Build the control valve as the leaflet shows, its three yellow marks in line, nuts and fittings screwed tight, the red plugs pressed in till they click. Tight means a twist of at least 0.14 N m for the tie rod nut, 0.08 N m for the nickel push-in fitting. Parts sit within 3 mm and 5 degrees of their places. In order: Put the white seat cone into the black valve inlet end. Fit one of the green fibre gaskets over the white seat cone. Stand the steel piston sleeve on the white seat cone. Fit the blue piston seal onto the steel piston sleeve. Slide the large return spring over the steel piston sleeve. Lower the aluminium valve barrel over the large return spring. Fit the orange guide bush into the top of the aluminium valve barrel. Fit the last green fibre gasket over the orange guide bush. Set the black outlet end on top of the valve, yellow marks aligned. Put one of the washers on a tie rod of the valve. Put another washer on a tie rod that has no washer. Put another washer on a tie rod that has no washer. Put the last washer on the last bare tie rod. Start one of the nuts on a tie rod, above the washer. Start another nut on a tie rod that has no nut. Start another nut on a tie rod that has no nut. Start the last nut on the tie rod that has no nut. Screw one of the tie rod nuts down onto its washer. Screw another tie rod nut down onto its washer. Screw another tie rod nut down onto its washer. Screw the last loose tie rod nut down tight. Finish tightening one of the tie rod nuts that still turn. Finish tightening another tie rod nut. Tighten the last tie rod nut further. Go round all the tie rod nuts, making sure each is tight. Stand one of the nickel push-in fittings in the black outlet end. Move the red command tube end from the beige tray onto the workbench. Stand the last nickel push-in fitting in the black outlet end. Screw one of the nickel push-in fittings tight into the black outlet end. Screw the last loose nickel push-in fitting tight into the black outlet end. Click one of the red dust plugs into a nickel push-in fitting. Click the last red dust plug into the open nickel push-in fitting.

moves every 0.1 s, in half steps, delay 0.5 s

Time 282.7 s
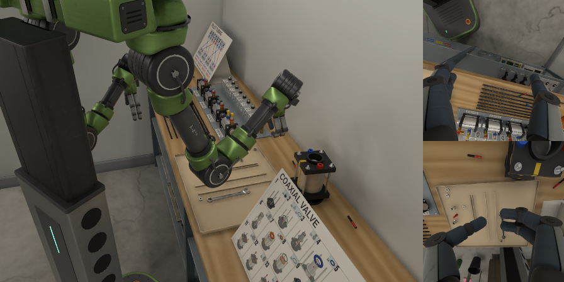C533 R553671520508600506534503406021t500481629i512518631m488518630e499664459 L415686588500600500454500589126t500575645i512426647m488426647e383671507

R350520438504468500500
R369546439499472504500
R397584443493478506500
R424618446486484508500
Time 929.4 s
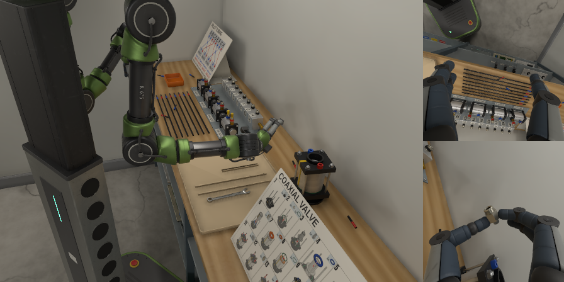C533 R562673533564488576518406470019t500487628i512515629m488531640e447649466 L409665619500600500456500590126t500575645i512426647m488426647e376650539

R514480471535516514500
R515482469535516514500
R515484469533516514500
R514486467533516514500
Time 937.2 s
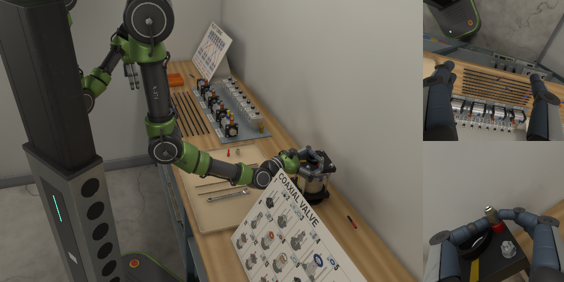C533 R597685492600499493494536407026t500487628i512515629m488543646e465650470 L409665619500600500456500590126t500575645i512426647m488426647e376650539

Rm500504501
Rm500504501
Rm500504501
Rm500504501
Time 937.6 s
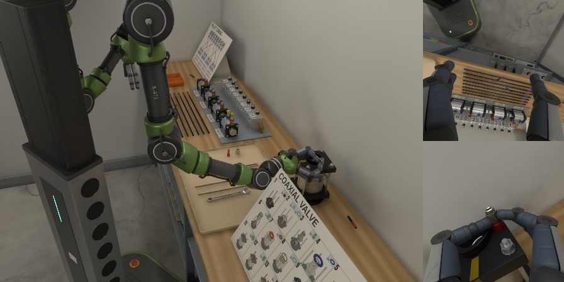C533 R596686492600499493494536407022t500490627i512513629m488545646e465650470 L409665619500600500456500590126t500575645i512426647m488426647e376650539

Rm500504501
Rm500504500
R501498498m500505500
R500498500502498501500m500505500
R498498499
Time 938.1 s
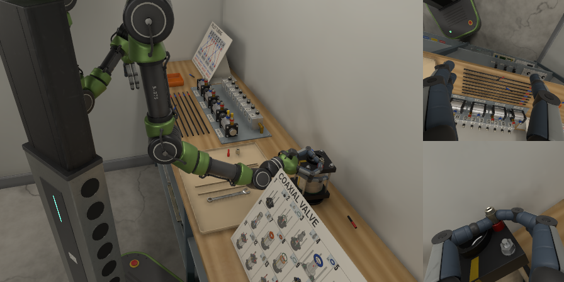C533 R596686492600499493494535407024t500490626i512512629m488551648e465650470 L409665619500600500456500590126t500575645i512426647m488426647e376650539

R494498500m500504500
R489498501m500504500
R483498500m500504500
R479496499m500504500
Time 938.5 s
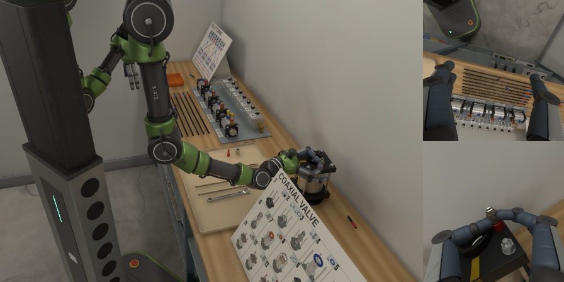C533 R596686492600499493494535407026t500490626i512513629m488555648e465650470 L409665619500600500456500590126t500575645i512426647m488426647e376650539

R475492500m500504500
R473484499m500504500
R470478500m500504499
R475472500m500504499
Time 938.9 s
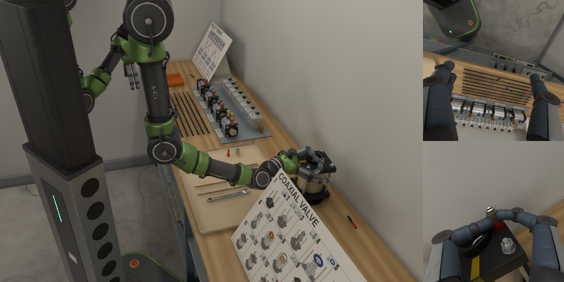C533 R596686492600499494495535406029t500491626i512512628m488561648e464650470 L409665619500600500456500590126t500575645i512426647m488426647e376650539

R479472499m500504499
R485478499
R490484499m500503500
Rm500503500
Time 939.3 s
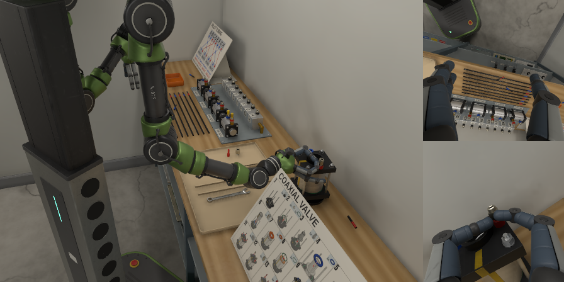C533 R593685493600499494495536407029t500491626i512509627m488566648e461650469 L409665619500600500456500590126t500575645i512426647m488426647e376650539

R496496499
hold
hold
hold
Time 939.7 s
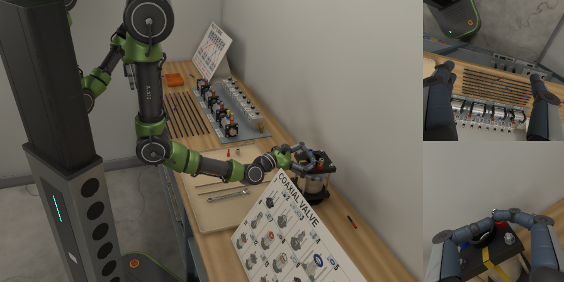C533 R590681493600499494495536407031t500491626i512508627m488570647e456650468 L409665619500600500456500590126t500575645i512426647m488426647e376650539

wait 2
R490492499t500491503i500509504m500492499
R481484500m500488499
R465470505496500499500m500490499
R456458510493498496500m500490499
R456454525480492489500m500488500
R464454538470486481500m500488500
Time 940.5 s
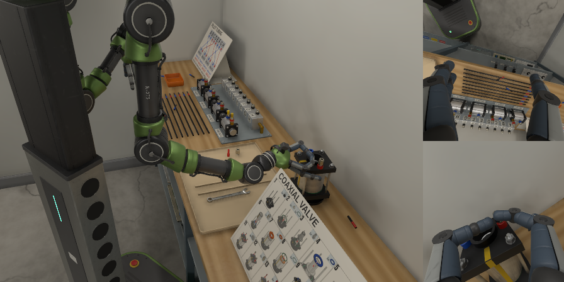C533 R589680493600499494495536407033t500491626i512508627m488573647e455650468 L409665619500600500456500590126t500575645i512426647m488426647e376650539

R472460552460482476500m500487500
R480468559456480474500m500488495
R483474562454478474500m500488491
R483476562455478472500m500486485
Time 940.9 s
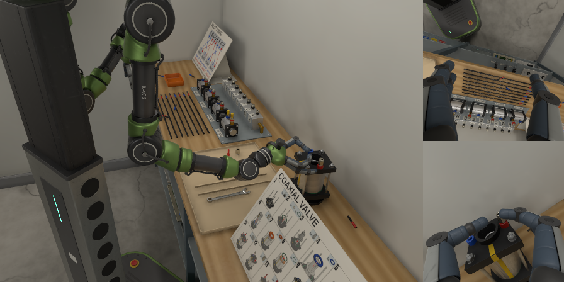C533 R585677494600499494495534406039t500483629i512517630m488561647e450650467 L409665619500600500456500590126t500575645i512426647m488426647e376650539

R479482561457478472500m500488488
R478486558458478475500m500489492
R477490555458480475500m500490497
R477492554460480476500m500488499
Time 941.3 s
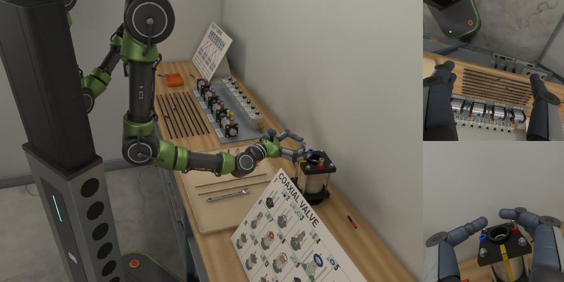C533 R580670502599486505507514401030t500482629i512517630m488543644e447649466 L409665619500600500456500590126t500575645i512426647m488426647e376650539

R478496552462480476500t500503498i500497499m500499499
R477500549464480477500t500499500i500500501m500498500
R475504548465480479500t500501500i500499500
R474506546465482479500t500503499i500498499m500495500
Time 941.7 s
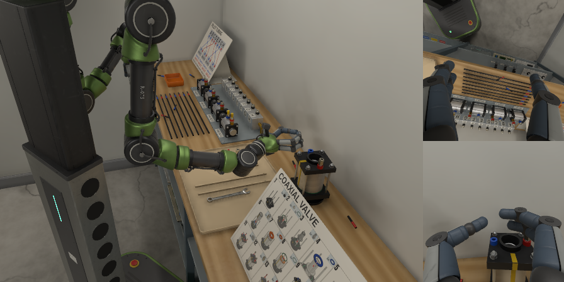C533 R578667511595476519517492402024t500482629i512517630m488529631e448649466 L409665619500600500456500590126t500575645i512426647m488426647e376650539

R474508544467482480500t500499501i500501500m500496501
R475510542467480480500m500496501
R473512542467480480500
R472514539467480480500m500499500
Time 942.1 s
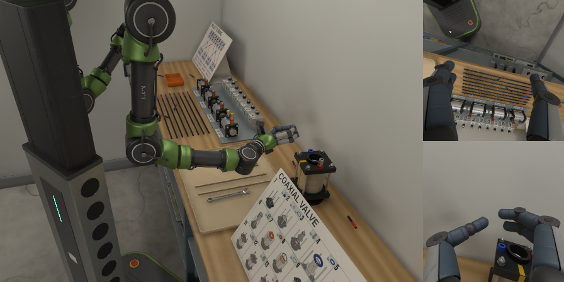C533 R574666520588470536525466409019t500483628i512516631m488522630e449649466 L409665619500600500456500590126t500575645i512426647m488426647e376650539

R472518539467480480500
R471520536465480479500
R469524536465478479500
R469526534465478479500
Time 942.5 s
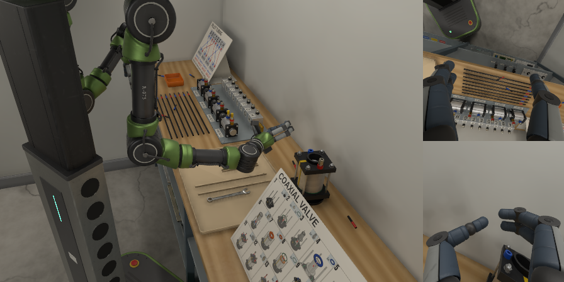C533 R570668528581468550529448420017t500483629i512516630m488518631e450650466 L409665619500600500456500590126t500575645i512426647m488426647e376650539

R468528531465478479500
R469530529465478479500
R468534527463476479500
R468536525460474480500
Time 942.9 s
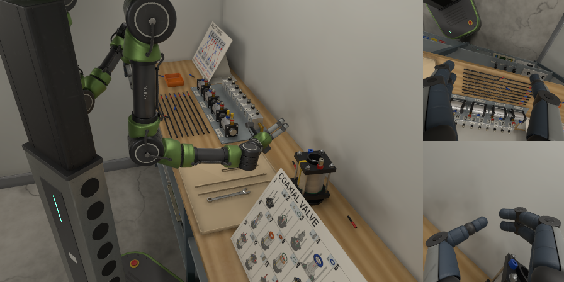C533 R565671534571470563530431434018t500482630i512517631m488517631e451650466 L409665619500600500456500590126t500575645i512426647m488426647e376650539

R467542522460474480500
R466544518458474479500
R466550514457472479500
R464554511455470478500
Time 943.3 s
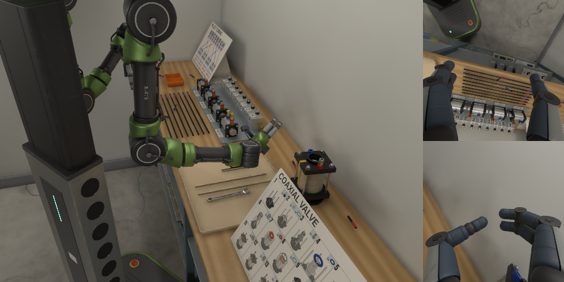C533 R560675540560476576528417452018t500482630i512517631m488517631e452650467 L409665619500600500456500590126t500575645i512426647m488426647e376650539

R465558505453468477500
R465562498451468477500
R467566491446466477500
R470570483445466477500
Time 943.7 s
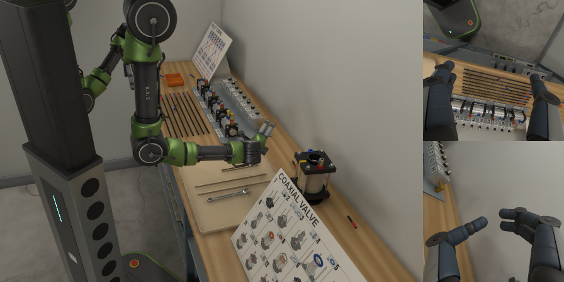C533 R555682544547487588523406474018t500482630i512517631m488517631e453650467 L409665619500600500456500590126t500575645i512426647m488426647e376650539

R471572473440464477500
R475572462438462479500
R479572450435462480500
R483570439431462479500
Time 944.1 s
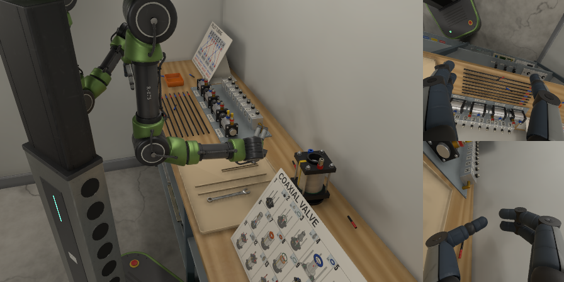C533 R549692545531506595513401502018t500482630i512517631m488517631e455650467 L409665619500600500456500590126t500575645i512426647m488426647e376650539

R487568426429462480500
R493560415426460481500
R502550401421462483500
R510540391419462483500
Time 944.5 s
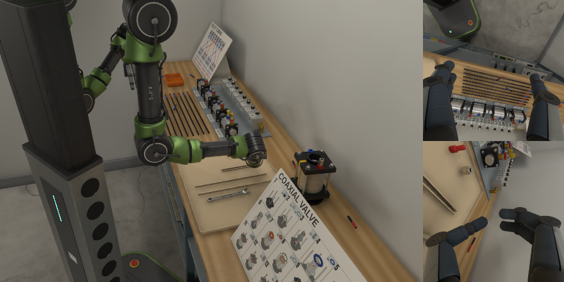C533 R545704541515533593498406533018t500482630i512517631m488517631e456650467 L409665619500600500456500590126t500575645i512426647m488426647e376650539

R516526381417466484500
R520514374414468485500
R523496371413472487500
R526486374415474488500
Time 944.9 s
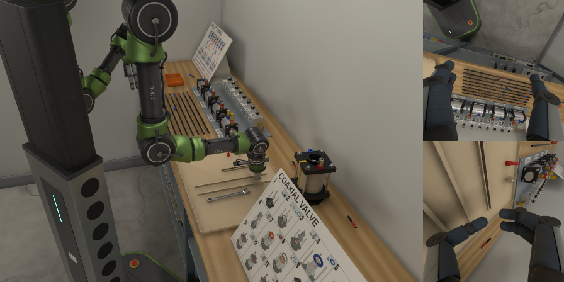C533 R543714531503560580481422560018t500482630i512517631m488517631e458650468 L409665619500600500456500590126t500575645i512426647m488426647e376650539

R525488390429480492500
R520502416443486493500
R512516447463492496500
R506524470
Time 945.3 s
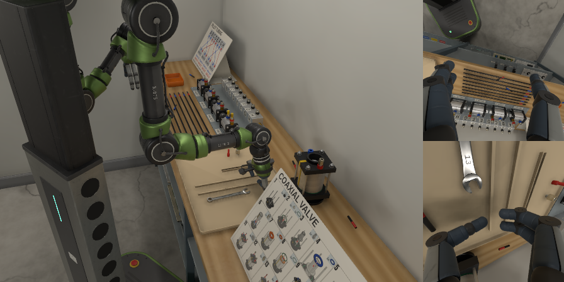C533 R545720511497591542460461583018t500482630i512517631m488517631e460650469 L409665619500600500456500590126t500575645i512426647m488426647e376650539

hold
hold
hold
R498500499
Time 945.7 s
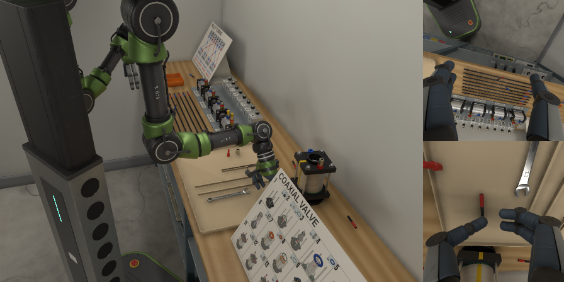C533 R549720494499600506450494586018t500482630i512517631m488517631e463650470 L409665619500600500456500590126t500575645i512426647m488426647e376650539

hold
R498500499
hold
hold
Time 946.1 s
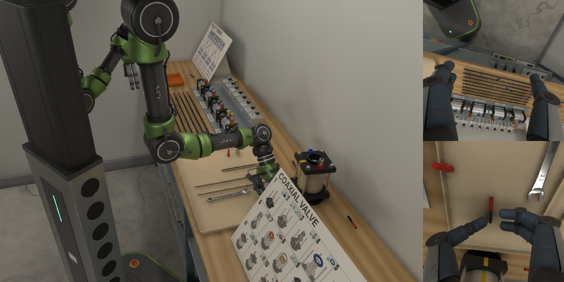C533 R550722491500600500449500586018t500482630i512517631m488517631e464650470 L409665619500600500456500590126t500575645i512426647m488426647e376650539

hold
hold
R500500500
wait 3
R499500497
hold
hold
R499504496500508500500
R500510494500516500500
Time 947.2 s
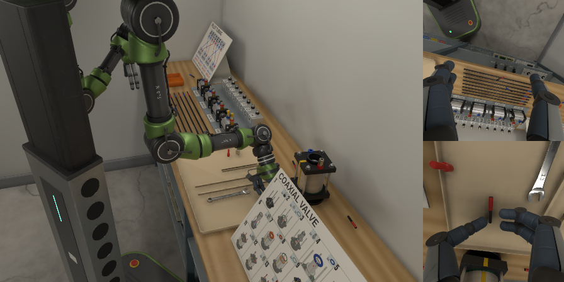C533 R550723491500600500449500586018t500482630i512517631m488517631e464650470 L409665619500600500456500590126t500575645i512426647m488426647e376650539

R503518492500524500500
R503526492498526499500
R502528494498522499500
R501526496
R499520497
R499516497
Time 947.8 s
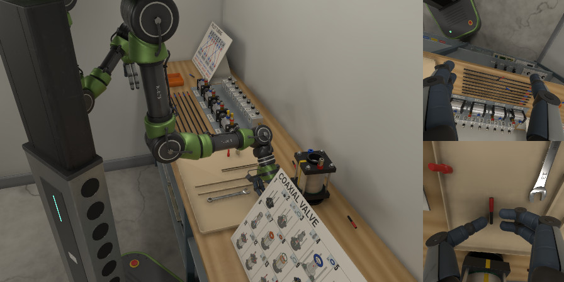C533 R550724491500600500452500588018t500482630i512517631m488517631e465650471 L409665619500600500456500590126t500575645i512426647m488426647e376650539

hold
hold
hold
hold
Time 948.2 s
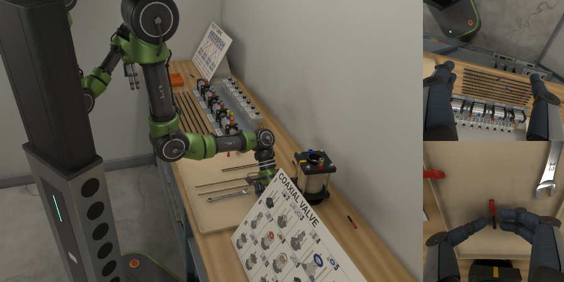C533 R550728490500600499462500593018t500482630i512517631m488517631e468650472 L409665619500600500456500590126t500575645i512426647m488426647e376650539

Rt500504500i500496500m500496500
Rt500505500i500495500m500495500
Rt500505500i500495500m500495500
Rt500505500i500495500m500495500
Rt500505500i500495500m500495500
Rt500505500i500495500m500495500
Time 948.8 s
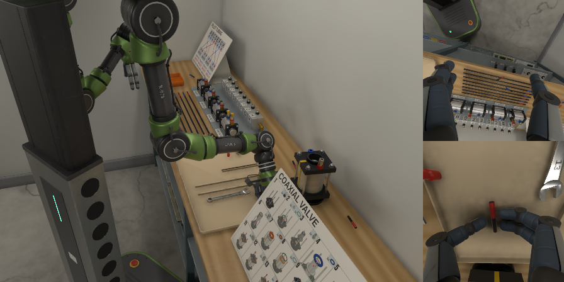C533 R550730490500600499463501593018t500482629i512517631m488517631e468650472 L409665619500600500456500590126t500575645i512426647m488426647e376650539

Rt500505500i500495500m500495500
Rt500501499i500499499m500499499
Rt500503497i500498498m500498498
hold
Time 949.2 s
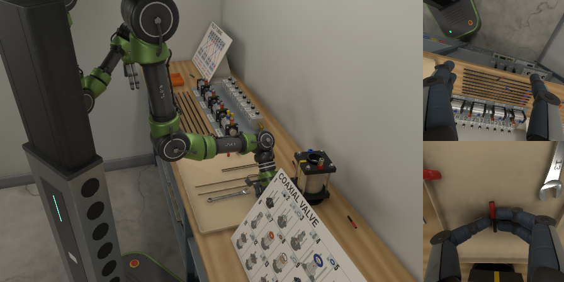C533 R550730490500600499463501593009t500487629i512512631m488513631e468650472 L409665619500600500456500590126t500575645i512426647m488426647e376650539

Rt500504497i500497498m500496498
Rt500504499
hold
hold
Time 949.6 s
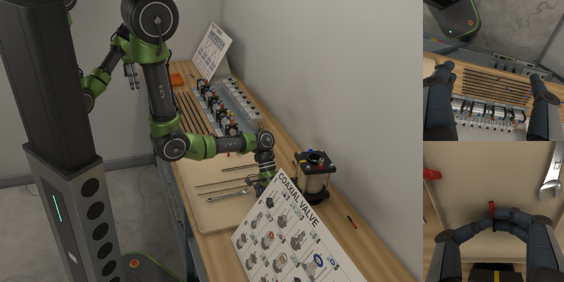C533 R550729490500600499463501593001t500491630i512509632m488509632e468650472 L409665619500600500456500590126t500575645i512426647m488426647e376650539

R498498499
R498496499
R498492499
R498488499
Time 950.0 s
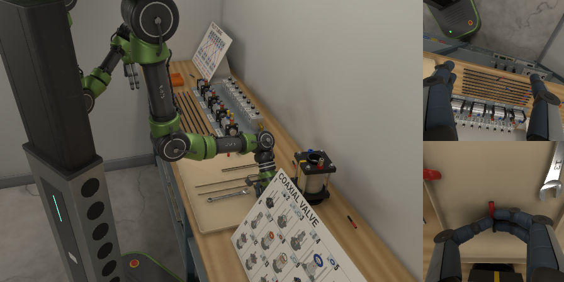C533 R550730490500600499463501593000t500491629i512509630m488509631e468650472 L409665619500600500456500590126t500575645i512426647m488426647e376650539

R499482497
R499478497
R499476497
R498476499
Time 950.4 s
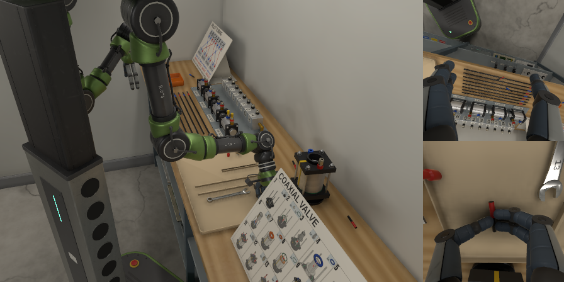C533 R550730490500600499463501593000t500491629i512509631m488509631e468650472 L409665619500600500456500590126t500575645i512426647m488426647e376650539

R498478499
R498480499
hold
hold
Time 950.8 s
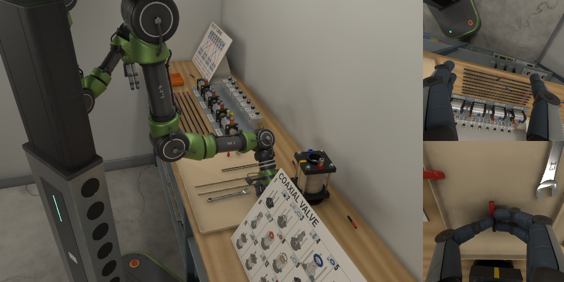C533 R550727490500600499463501593000t500492629i512509631m488509631e468650472 L409665619500600500456500590126t500575645i512426647m488426647e376650539

hold
hold
R504494495500504500500
R511490487500508500500
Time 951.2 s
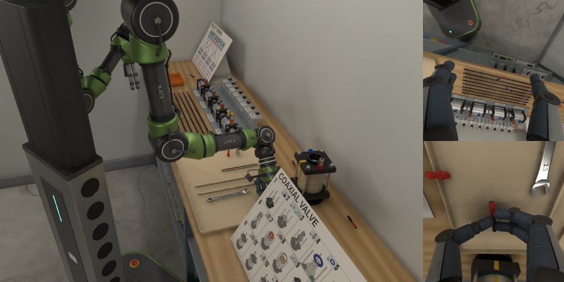C533 R550724490500600499463501593000t500492629i512509631m488509631e467650472 L409665619500600500456500590126t500575645i512426647m488426647e376650539

R527488469501520498500
R547490450501534498500
R566496432501548498500
R581502418500558500500
R588506410500562500500
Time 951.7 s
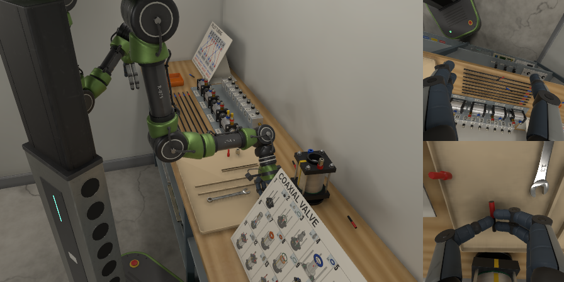C533 R550723490500600499463501593000t500492629i512509631m488509631e467650472 L409665619500600500456500590126t500575645i512426647m488426647e376650539

R592508405500564500500
R593508403500566500500
R590510404500566500500
R584512410500562500500
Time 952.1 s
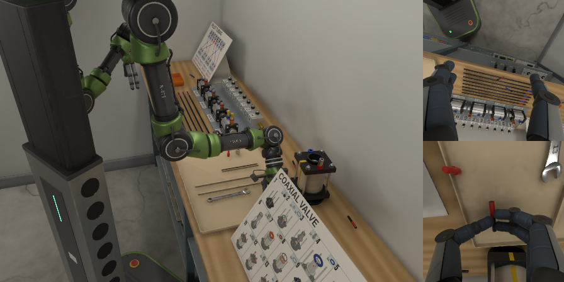C533 R556722484500600500477500597000t500492629i512509631m488509631e472650473 L409665619500600500456500590126t500575645i512426647m488426647e376650539

R574518420500554500500
R555524439498540499500
R535528459498528499500
R516526478
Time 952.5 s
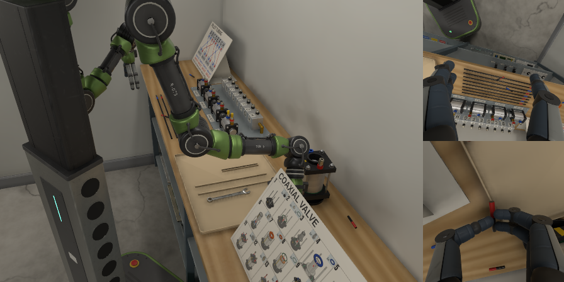C533 R571723470500600500510500599000t500492629i512509631m488509631e490646474 L409665619500600500456500590126t500575645i512426647m488426647e376650539

R505518491
R499510497
hold
hold
